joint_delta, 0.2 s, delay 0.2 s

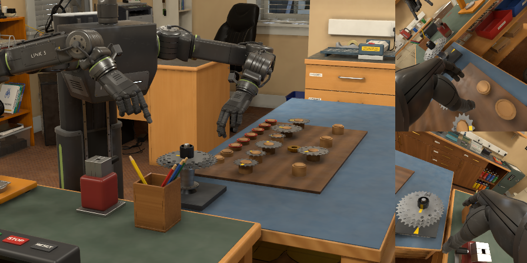R joints 91 61 -77 97 86 -64 36, 581 -247 219, -3 28 -96, 99 12 0, 60, tips 12 -11 103, 13 88 104, 5 36 62, -8 33 55, -18 33 50. L joints 75 51 -75 103 102 -63 -27, 488 125 101, -9 -3 -100, -26 96 0, 52, tips 13 -7 105, 20 -72 105, 5 -72 105, -8 -33 55, -18 -33 50. Torso joints 707. Base. Camera 1770 -1002 557, -76 60 -26, 62 78 -1

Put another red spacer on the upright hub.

R500507531437605469324501t500501501i500501499m500500500r500500500l500500499 L434621524568571450240500t500500500i500500499m500499500r500500500l500500500 B500500500
